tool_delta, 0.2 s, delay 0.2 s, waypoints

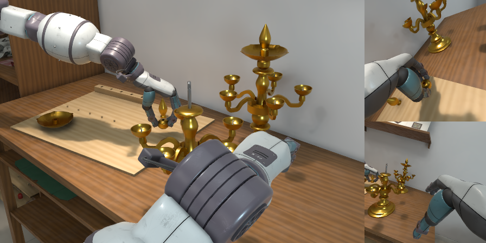R 96 386 566, 3 86 52, 65 -41 64, 119, tips 21 -14 152, 30 130 154, 6 130 155. L -77 583 1256, 3 100 0, -98 3 -18, 25, tips 21 -35 153, 34 -81 154, 9 -81 154. Base. Camera 664, -1 42 91, 100 3 0

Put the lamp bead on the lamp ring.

R500500500t500500500i500500500m500500500 L532497463501501499486t502481495i498509498m500509497 B500500500
